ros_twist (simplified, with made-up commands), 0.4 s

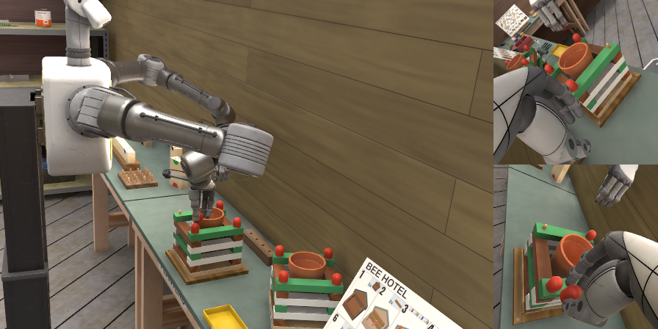R 380 -104 236, 0 -1 -100, 50 87 -1, 17, tips 16 33 134, 25 66 135, 7 67 135, -11 61 132. L 545 227 234, 0 0 -100, 26 97 0, 31, tips 15 -27 134, 25 -74 135, 7 -74 136, -12 -74 132. Camera -37 -1546 926, 34 88 -33, 94 -34 7

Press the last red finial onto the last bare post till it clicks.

right_twist: {linear: {x: -0.019, y: 0.246, z: -0.028}, angular: {x: 0.00, y: 0.00, z: 0.00}}
right_gripper: {position: 0.002}
right_thumb: {thumb_x: 0.000, thumb_y: 0.000, thumb_z: 0.000}
right_index: {index_x: 0.000, index_y: 0.000, index_z: 0.000}
right_middle: {middle_x: 0.000, middle_y: 0.000, middle_z: 0.000}
right_ring: {ring_x: 0.000, ring_y: 0.000, ring_z: 0.000}
left_twist: {linear: {x: 0.002, y: 0.001, z: -0.001}, angular: {x: 0.00, y: 0.00, z: 0.00}}
left_gripper: {position: 0.031}
left_thumb: {thumb_x: 0.000, thumb_y: 0.000, thumb_z: 0.000}
left_index: {index_x: 0.000, index_y: 0.000, index_z: 0.000}
left_middle: {middle_x: 0.000, middle_y: 0.000, middle_z: 0.000}
left_ring: {ring_x: 0.000, ring_y: 0.000, ring_z: 0.000}
